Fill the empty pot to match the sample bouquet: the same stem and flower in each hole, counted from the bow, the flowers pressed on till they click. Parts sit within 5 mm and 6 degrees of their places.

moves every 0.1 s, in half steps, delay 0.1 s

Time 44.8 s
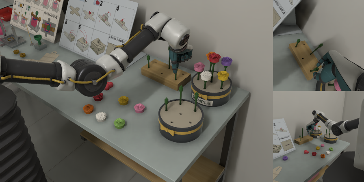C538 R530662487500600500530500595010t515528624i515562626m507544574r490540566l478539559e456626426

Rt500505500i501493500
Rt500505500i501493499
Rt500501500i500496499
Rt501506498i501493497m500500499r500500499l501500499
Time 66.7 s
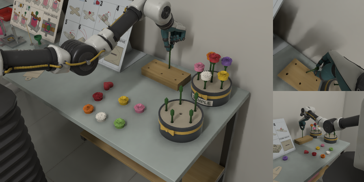C538 R526650507500600500561500579002t515535625i516559626m506543574r490540566l478539559e448618443

R497486498
R497466498t500509498i501492498m500500497r500500497
R497444498t501509498m500500497r500500497l501500498
R496430499500498500500m500500497l500500498
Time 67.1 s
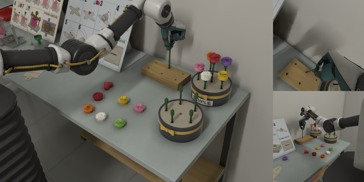C538 R526648507500600500561500579000t515536624i516559625m506544571r490540563l479539557e448618443

R497428480500494500500t501508498m500500497r500500497l500500498
R498430447500486500500m500500497l500501498
R502438415500482500500
R500448400500478500500m500500497r500501498l500501498
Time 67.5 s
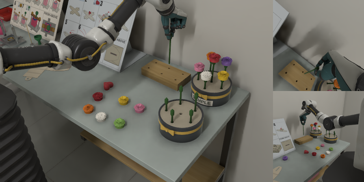C538 R526634503500600500557500582000t515536625i516559626m506544567r490540560l479540554e451615442

R499456394500476500500
R499460394499474502500
R499458394499474502500m500501499r500502499
R499458394500474503500
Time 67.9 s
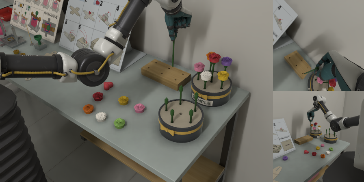C538 R527625482501600500543500590000t515536625i516559626m506544565r490541558l478541552e459619427

R499458394500474503500
R501458392500474500500
R499458394500474500500
R499458394499474502500
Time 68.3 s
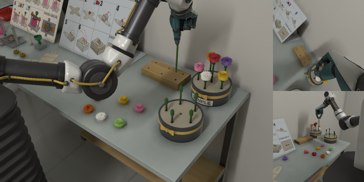C538 R528618461501600500526500596001t515536625i516559626m506545564r490542557l478541552e466616408

R499458394500474503500
R500464397502476501500
R499494408500478500500
R499544436500478500500
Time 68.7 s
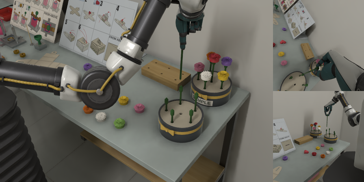C538 R528610439500600500509500600001t515536625i516559626m506545564r490542557l478541552e470609390

R497582466499482502500
R498592486500488500500
R497578498
R497560500
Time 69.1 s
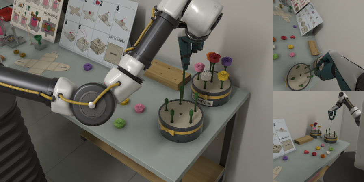C538 R529624430500600500496500600001t515536625i516559626m506545564r490542557l478541552e468611377

R494536501500500500500
R496514499
hold
hold
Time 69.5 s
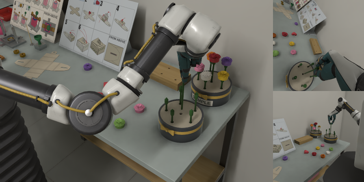C538 R529633430500600500495500600001t515536625i516559626m506545564r490542557l478541552e466614374

hold
hold
R494500498
R492504497
R492508497
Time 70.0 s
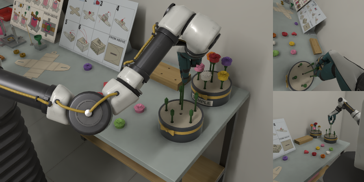C538 R528633430500600500496500600001t515536625i516559626m506545564r490542557l478541552e466614373

R494508498
R493508500
R494508498
R496506499
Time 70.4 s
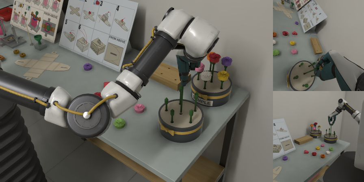C538 R528636430500600500495500600001t515536625i516559626m506545564r490542557l478541552e466614371

R497504500
R497504500
R496504499
R497506498
